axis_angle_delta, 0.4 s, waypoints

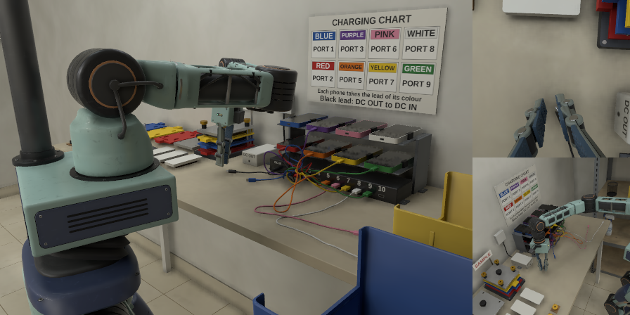R 452 413 48, -9 13 -99, 84 54 0, 19. Base. Camera -117 -689 417, 47 84 -28, 87 -50 -3

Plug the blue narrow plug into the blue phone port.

position: 1.1 -11.7 0.2; rotation: 0.22 0.23 0.95 24.5
base: 0.0 0.0 0.0
